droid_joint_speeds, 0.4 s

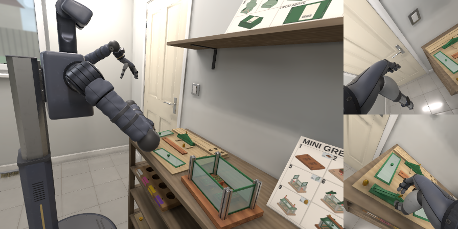R joints 40 27 -71 123 8 -100 77, 434 -54 65, 3 -1 -100, 100 -8 3, 28, tips 15 25 124, 23 68 125, 6 68 125, -10 40 66, -22 39 59. L joints 103 67 -69 125 82 -94 56, 456 259 388, 0 0 -100, -100 0 0, 96, tips 15 12 123, 21 -106 124, 4 -106 125, -13 -107 122, -28 -104 102. Torso joints 774. Base. Camera -79 -930 484, 60 75 -26, 79 -61 8

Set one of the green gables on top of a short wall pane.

[-0.06, 0.01, -0.04, -0.07, -0.07, 0.09, 0.02, 0.71, 0.000, 0.000, 0.000, 0.000, 0.000, 0.000, 0.000, 0.000, 0.000, 0.000, 0.000, 0.000, 0.000, 0.000, 0.000, 0.00, 0.00, 0.00, 0.00, 0.00, 0.00, 0.00, 0.00, 0.000, 0.000, 0.000, 0.000, 0.000, 0.000, 0.000, 0.000, 0.000, 0.000, 0.000, 0.000, 0.000, 0.000, 0.000, 0.000, 0.000, 0.000, 0.000]
